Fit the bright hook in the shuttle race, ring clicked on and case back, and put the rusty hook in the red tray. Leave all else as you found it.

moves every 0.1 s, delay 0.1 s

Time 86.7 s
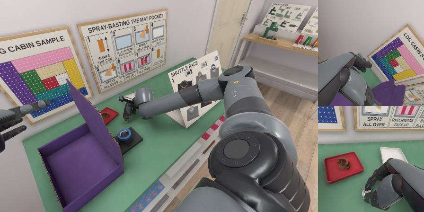C542 R455643389459588477479515597000t516534623i524557625m506543569r487540562e557562343 L417567316518533593590457498096t517513622i529394623m506393625r482393621e382552202

Rt500496500m500500503
Rt500498500
R500498500
R500497500
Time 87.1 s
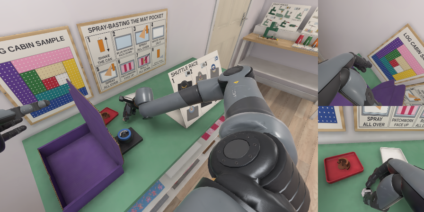C542 R455643389459588477479515597005t517531623i525562625m506543575r487540566e557562343 L417567316518533593590457498096t517513622i529394623m506393625r482393621e382552202

Ri500499500
hold
Rt500502500
Rt500504500i500496500
hold
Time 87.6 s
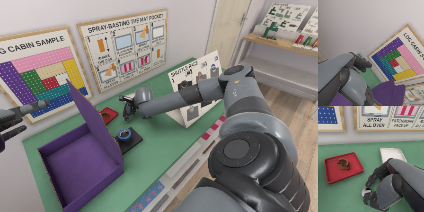C542 R455643389459588477479515597005t517531623i525562625m506543575r487540566e557562343 L417567316518533593590457498096t517513622i529394623m506393625r482393621e382552202

Rt500503500i500496500
Rt500503500i500496500
Rt500503500i500496500
Rt500503500i500496500
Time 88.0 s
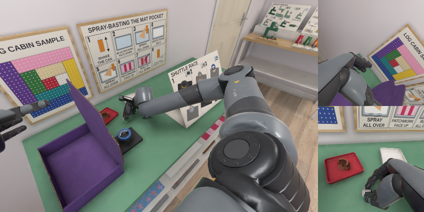C542 R455642389459588477479515597000t517535623i524557625m506543575r487540566e557562343 L417567316518533593590457498096t517513622i529394623m506393625r482393621e382552202

Rt500499500i500495500
Rt501503499i500496498
Rt501509497i499492496m500500497r500500497
Rt502515495i499489494
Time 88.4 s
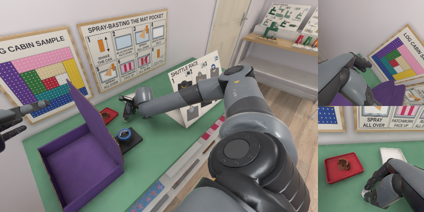C542 R455642389459588477479515597000t517535623i524553625m506543575r487540566e557562343 L417567316518533593590457498096t517513622i529394623m506393625r482393621e382552202

Rm500500497r500500497
Rm500500497r500500497
Rm500500497r500500497
Rt503511496m500500497r500500497
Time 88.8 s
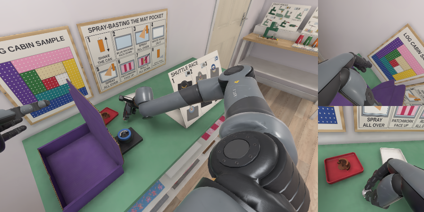C542 R455643389459588477479515597000t515538623i524553624m506544571r487541563e557562343 L417567316518533593590457498096t517513622i529394623m506393625r482393621e382552202

R500499499m500500497r500500497
R500494499
R500488500m500500497r500501498
R500483501
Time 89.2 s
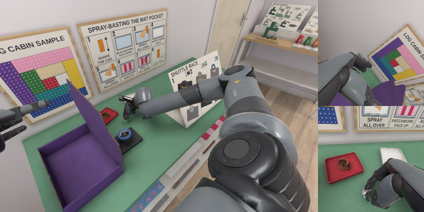C542 R455642388459588477479515597000t515538622i524553624m506544567r487541559e558561343 L417567316518533593590457498096t517513622i529394623m506393625r482393621e382552202

R500480499
R501478496m500501498r500501499
R503477491500499500500e509482497
R507474480500498500500
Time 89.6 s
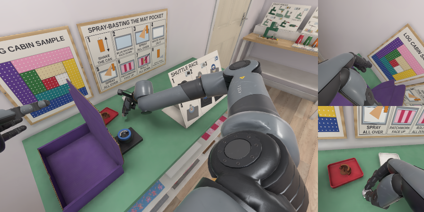C542 R455633388459588477479515597000t515538622i524553624m506544564r487542558e560557342 L417567316518533593590457498096t517513622i529394623m506393625r482393621e382552202

R510471470500497500500
R512475463500497500500
R513482459499497500500
R514492458499497500500t504511496r500501499
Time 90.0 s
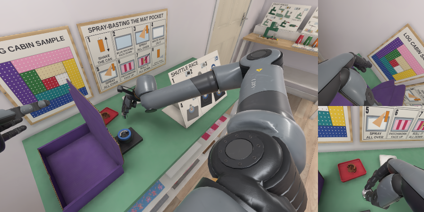C542 R459622376460589477476514596000t515538622i524553624m506545563r486542557e567548338 L417567316518533593590457497096t517513622i529394623m506393625r482393621e382552202

R513499460499496500500
R510503470
R506505482500498500500
R502504492
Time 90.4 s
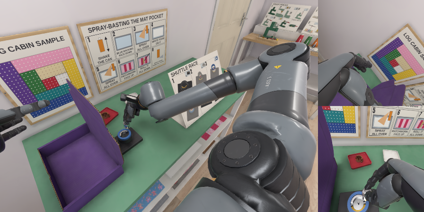C542 R464620361461588475472515595000t516538622i524553624m506545563r486543556e574543334 L417567316518533593590457497096t517513622i529394623m506393625r482393621e382552202

R500502497499499500500
hold
hold
R496502499499500498500
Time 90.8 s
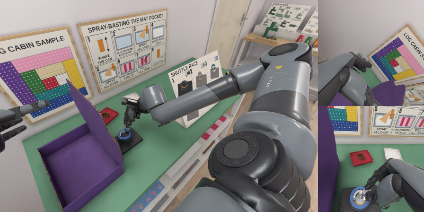C542 R465622358461588474470515594000t516538622i524553624m506545563r486543556e575543333 L417567316518533593590457498096t517513622i529394623m506393625r482393621e382552201

R491504497498500497500
R490505496498500497500
R492506497498500497500
R495506498
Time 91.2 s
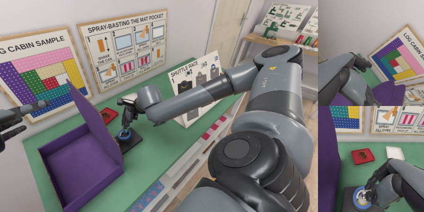C542 R462623357464589472471518594000t516538622i524553624m506545563r486543556e572546335 L417567316518533593590457498096t517513622i529394623m506393625r482393621e382552202

R497505499500500499500
R499505500
R500506500
R500506499
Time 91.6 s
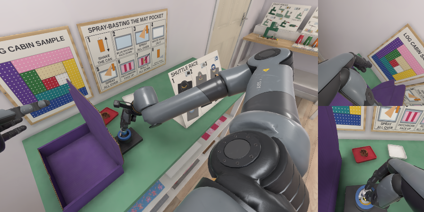C542 R461626357466589471471520594000t516538622i524553624m506545563r486543556e570548337 L417567316518533593590457498096t517513622i529394623m506393625r482393621e382552202

R500504499
R500502500
hold
hold
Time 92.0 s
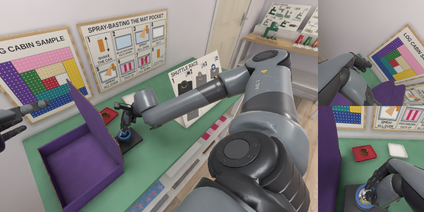C542 R461628356466589471471520594000t516538622i524553624m506545563r486543556e570549337 L417567316518533593590457498096t517513622i529394623m506393625r482393621e382552202

R500503500
R500505500t505512496
R501507500
R501506500
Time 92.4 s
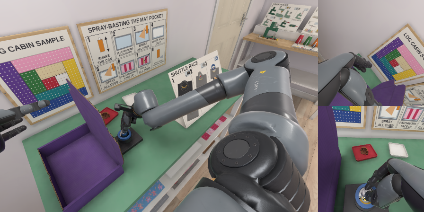C542 R461629356466589471471520594000t516538622i524553624m506545563r486543556e569550338 L417567316518533593590457498096t517513622i529394623m506393625r482393621e382552202

R500505500
R500504500
hold
hold
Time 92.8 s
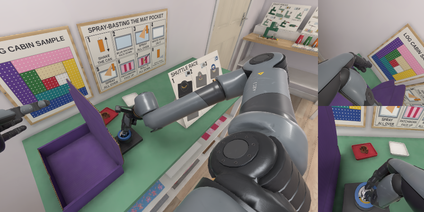C542 R461631357466589471471520594000t517538622i524553624m506545563r486543556e569551338 L417567316518533593590457498096t517513622i529394623m506393625r482393621e382552202

hold
Rt502506499i500494498
Rt500499500i500499500
Ri500501500
Rt500499500i500502500
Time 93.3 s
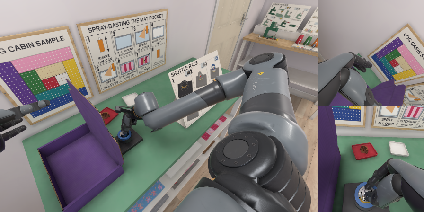C542 R461631357466589471471520594000t516537623i524554624m506545563r486543556e569551338 L417567316518533593590457498096t517513622i529394623m506393625r482393621e382552202

Rt500499500i500502500
Rt500498500i500503500
Rt501491500i501511500m500499504r500498504
Ri501513500m500499507r500499505
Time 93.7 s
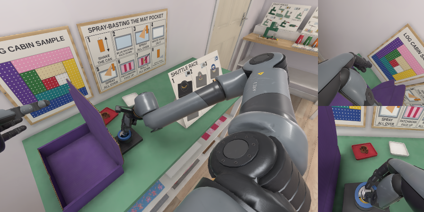C542 R461631357466589471471520594000t516534623i524557624m506545564r486543556e569551338 L417567316518533593590457498096t517513622i529394623m506393625r482393621e382552202

Ri501512500m500499508r500499505
Ri500503501m500500506r500499505
R500497499i500499501m500500504r500499505
R500491499t500500501r500499504
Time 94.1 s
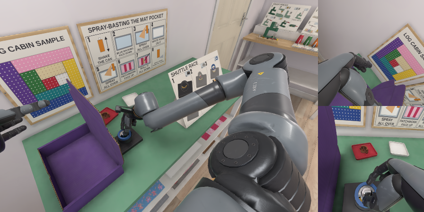C542 R461631357466589471471520594013t517527623i526569625m506543572r487541562e569551338 L417567316518533593590457498096t517513622i529394623m506393625r482393621e382552202

R500482500i500498500m500500502
R500474500
R499467501r500500501
R499463500
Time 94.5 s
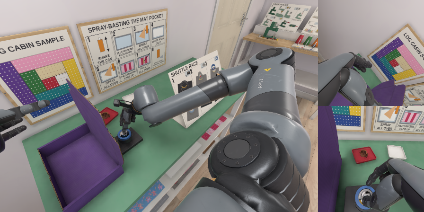C542 R461623356466589471471520594011t517527624i525566625m506543575r487540566e570547337 L417567316518533593590457498096t517513622i529394623m506393625r482393621e382552202

R500465500
R500474500
R500484500
hold
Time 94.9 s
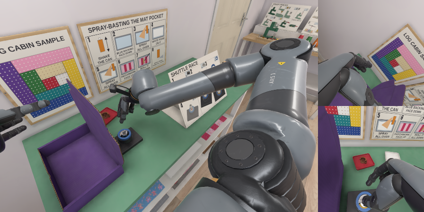C542 R461610357466589471471520594011t517527624i525566625m506543575r487540567e573541334 L417567316518533593590457497096t517513622i529394623m506393625r482393621e382552202

L500500500
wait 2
Rt500498500i500502501
Rt499490501i501512502m500502511r500499505
Rt499477501i502526501m500515534r500501525
